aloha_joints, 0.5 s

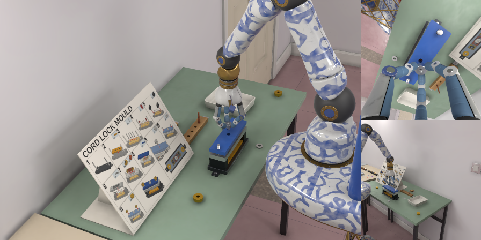R joints 0 21 -11 128 7 32 -17, 408 -59 140, 0 0 -100, 100 1 0, 20, tips 0 -17 146, 14 9 146, -17 12 147. Torso joints 583. Base. Camera -189 1316 1209, 40 -71 -57, -89 -46 -5
[0.006, 0.358, -0.185, 2.232, 0.125, 0.558, -0.296, 0.14, 0.000, -0.017, 0.146, 0.014, 0.009, 0.146, -0.017, 0.012, 0.147, 0.583, 0.000, 0.000, 0.000]

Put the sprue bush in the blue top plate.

[0.017, 0.394, -0.174, 2.241, 0.139, 0.513, -0.309, 0.04, 0.001, -0.005, 0.140, 0.001, 0.004, 0.139, 0.000, 0.000, 0.138, 0.583, 0.000, 0.000, 0.000]
